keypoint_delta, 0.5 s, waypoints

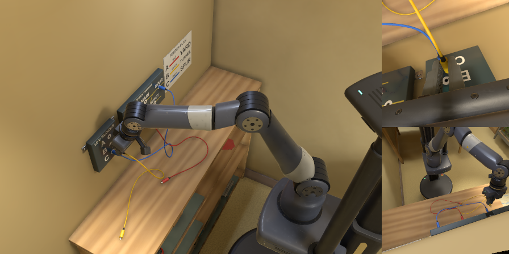R -235 985 824, -35 92 18, -48 -1 -87, 12. Base. Camera 1235, 0 73 69, 100 0 0

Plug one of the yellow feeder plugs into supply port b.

R500500510492499492503499512 B500500500
